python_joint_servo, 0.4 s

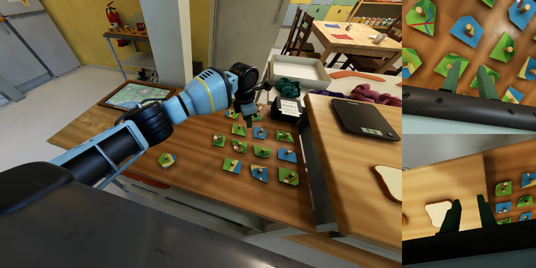R joints 126 76 -76 123 -76 107 -131, 385 -365 241, 0 0 -100, 0 100 0, 30. L joints 100 -1 -61 54 67 -84 155, 632 -53 96, 9 -32 -94, -95 -31 1, 30. Torso joints 396. Base. Head 17 50. Camera 192 22 496, 61 18 -77, 29 -96 0
right.servo_j([2.199, 1.325, -1.326, 2.146, -1.325, 1.870, -2.279])
right.gripper.move(0.030)
left.servo_j([1.753, -0.020, -1.058, 0.940, 1.167, -1.474, 2.714])
left.gripper.move(0.030)
torso.move(0.396)
base.move(0.000, 0.000, 0.000)
head.move(0.291, 0.874)

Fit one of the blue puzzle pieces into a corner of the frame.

right.servo_j([2.201, 1.322, -1.325, 2.150, -1.323, 1.872, -2.272])
left.servo_j([1.750, -0.013, -1.057, 0.952, 1.167, -1.476, 2.717])
base.move(0.003, 0.016, -0.066)
